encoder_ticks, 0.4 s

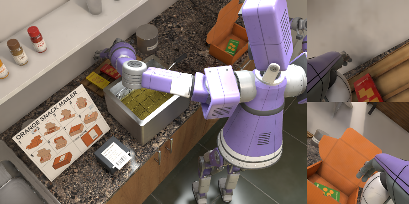R joints 28 36 8 108 75 -76 -30, 473 -241 1111, 30 28 -91, 65 64 41, 73, tips 15 3 125, 21 91 125, 4 91 125, -13 91 122. L joints 106 73 -123 73 64 -46 67, 462 592 998, -2 -2 -100, -66 -75 2, 96, tips 15 36 106, 21 -130 107, 4 -131 108, -13 -131 104. Torso joints 536. Base. Camera -628 505 2234, 55 -7 -83, -13 -99 -1
2365,2463,2134,3277,2898,1182,1704,73,15,3,125,21,91,125,4,91,125,-13,91,122,3249,2881,650,2880,2780,1529,2805,96,15,36,106,21,-130,107,4,-131,108,-13,-131,104,536,0,0,2048

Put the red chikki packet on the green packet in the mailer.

2366,2463,2133,3276,2897,1182,1704,73,15,3,125,21,91,125,4,91,125,-13,91,122,3207,2865,648,2856,2779,1566,2825,96,15,36,106,21,-130,107,4,-131,108,-13,-131,104,536,0,0,2048
